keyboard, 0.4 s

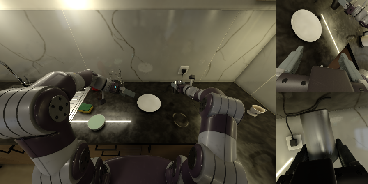R 318 461 589, -16 34 93, -98 0 -17, 70. L -61 390 397, 74 64 18, 60 -53 -60, 94. Base. Head 0 43. Camera 1469, 0 68 73, 100 0 0

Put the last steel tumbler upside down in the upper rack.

R> a107 r13 s35 k6 q17 x10 L> d15 r5 w1 k4 q1 j4
